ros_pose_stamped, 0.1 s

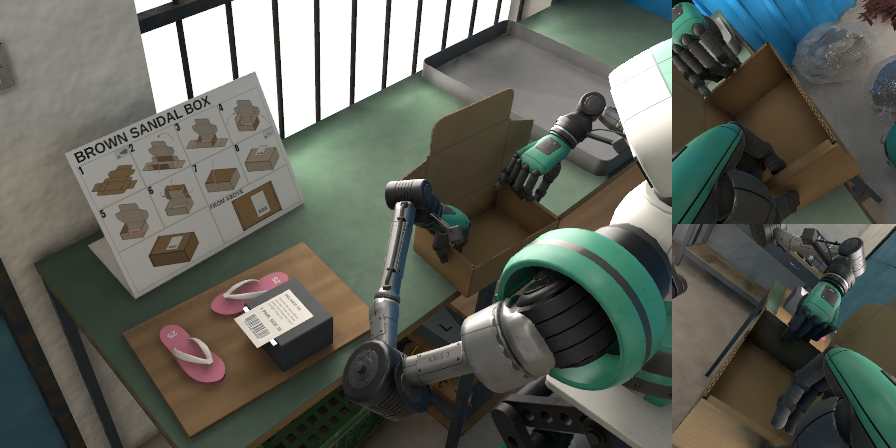R 368 -214 910, 2 29 -96, 9 95 29, 13, tips 15 11 125, 20 38 110, 5 40 108, -10 38 106, -28 97 106. L 386 -2 879, 0 2 -100, 10 100 2, 0, tips 16 -41 122, 18 -59 124, 6 -46 63, -10 -43 56, -22 -41 51. Base. Camera -189 792 1867, 54 -48 -69, -66 -75 1
right_pose: {position: {x: 0.3683, y: -0.2142, z: 0.9096}, orientation: {x: 0.049, y: 0.988, z: 0.147, w: 0.005}}
right_gripper: {position: 0.0127}
right_thumb: {thumb_x: 0.0149, thumb_y: 0.0111, thumb_z: 0.1253}
right_index: {index_x: 0.0202, index_y: 0.0378, index_z: 0.1103}
right_middle: {middle_x: 0.0053, middle_y: 0.0399, middle_z: 0.1083}
right_ring: {ring_x: -0.0098, ring_y: 0.0382, ring_z: 0.1060}
right_little: {little_x: -0.0284, little_y: 0.0973, little_z: 0.1061}
left_pose: {position: {x: 0.3860, y: -0.0023, z: 0.8795}, orientation: {x: -0.048, y: -0.999, z: -0.008, w: 0.002}}
left_gripper: {position: 0.0000}
left_thumb: {thumb_x: 0.0163, thumb_y: -0.0408, thumb_z: 0.1225}
left_index: {index_x: 0.0176, index_y: -0.0589, index_z: 0.1238}
left_middle: {middle_x: 0.0065, middle_y: -0.0455, middle_z: 0.0629}
left_ring: {ring_x: -0.0097, ring_y: -0.0428, ring_z: 0.0557}
left_little: {little_x: -0.0218, little_y: -0.0413, little_z: 0.0510}
base: {forward: 0.0000, left: 0.0000, turn_left: 0.000}

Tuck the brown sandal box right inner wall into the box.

right_pose: {position: {x: 0.3687, y: -0.2124, z: 0.9069}, orientation: {x: 0.049, y: 0.994, z: 0.094, w: 0.002}}
right_gripper: {position: 0.0117}
right_thumb: {thumb_x: 0.0152, thumb_y: 0.0124, thumb_z: 0.1254}
right_index: {index_x: 0.0202, index_y: 0.0379, index_z: 0.1102}
right_ring: {ring_x: -0.0099, ring_y: 0.0384, ring_z: 0.1062}
right_little: {little_x: -0.0282, little_y: 0.0977, little_z: 0.1061}
left_pose: {position: {x: 0.3850, y: -0.0036, z: 0.8782}, orientation: {x: -0.049, y: -0.999, z: -0.008, w: 0.001}}
left_thumb: {thumb_x: 0.0192, thumb_y: -0.0673, thumb_z: 0.1092}
left_index: {index_x: 0.0204, index_y: -0.0341, index_z: 0.1117}
left_ring: {ring_x: -0.0099, ring_y: -0.0422, ring_z: 0.0561}
left_little: {little_x: -0.0214, little_y: -0.0413, little_z: 0.0510}
base: {forward: 0.0000, left: 0.0001, turn_left: 0.000}
